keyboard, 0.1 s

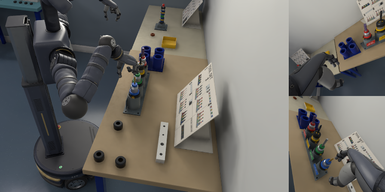R -47 678 971, 0 100 1, 88 0 48, 60, tips 15 9 124, 24 85 126, 7 84 126, -10 40 66, -21 39 60. L -185 634 1550, 0 100 0, -100 0 -5, 46, tips 15 -16 124, 24 -77 125, 6 -78 125, -10 -40 66, -21 -39 59. Base. Camera 937, 4 65 76, 100 -6 0

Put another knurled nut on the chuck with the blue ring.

R> a7 f6 s20 q4 x1
